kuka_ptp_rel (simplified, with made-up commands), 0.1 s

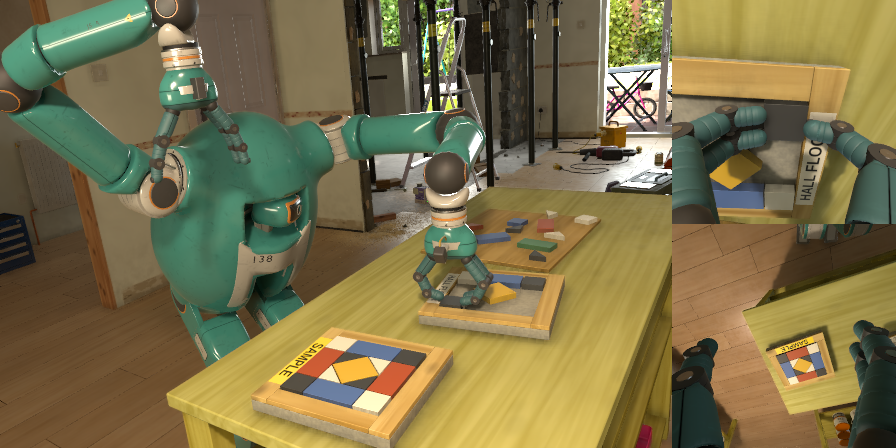R joints 27 135 40 107 141 -101 -42, 357 -257 326, 0 0 -100, 0 100 0, 126, tips 0 -75 146, 12 74 147, -12 74 147. L joints 119 46 -82 80 -85 85 -96, 583 69 28, 0 0 -100, -92 -40 0, 31, tips 0 26 130, 12 -23 131, -12 -23 131. Torso joints 328. Base. Camera 1192 -651 468, -76 59 -28, 64 76 -10

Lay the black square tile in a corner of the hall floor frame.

L: PTP_REL {A1 0.12, A2 0.05, A3 0.07, A4 0.03, A5 0.09, A6 0.14, A7 0.01}
L: GRIP(36.8)
L: SET_thumb({thumb_x 0.0, thumb_y 1.1, thumb_z 0.1})
L: SET_index({index_x 0.0, index_y -1.0, index_z 0.0})
L: SET_middle({middle_x 0.0, middle_y -1.0, middle_z 0.0})
